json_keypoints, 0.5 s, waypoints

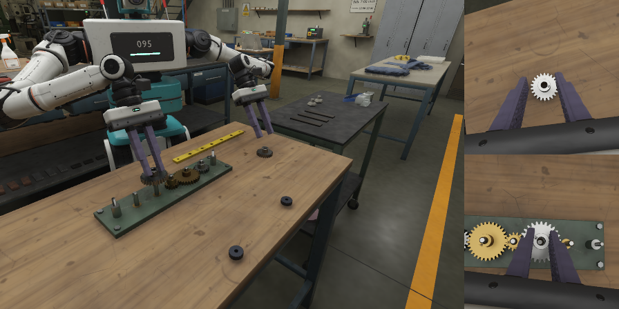R 534 -99 98, 44 11 -89, 25 -97 0, 23. L 446 313 84, 56 10 -82, 18 -98 0, 44. Base. Camera 1112 -204 443, -76 44 -48, 49 87 2
{"right": {"points": [480.9, -112.5, 204.5, 528.4, -78.0, 97.6, 539.1, -120.1, 97.6]}, "left": {"points": [378.8, 300.9, 182.6, 452.3, 281.8, 84.2, 440.6, 345.0, 84.2]}, "base": [0.0, 0.0, 0.000]}

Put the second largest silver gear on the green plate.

{"right": {"points": [480.9, -112.9, 184.6, 531.0, -89.2, 77.7, 536.2, -108.8, 77.7]}, "left": {"points": [389.1, 301.8, 144.5, 462.5, 282.7, 46.2, 450.9, 345.9, 46.2]}, "base": [-0.2, 0.0, 0.000]}
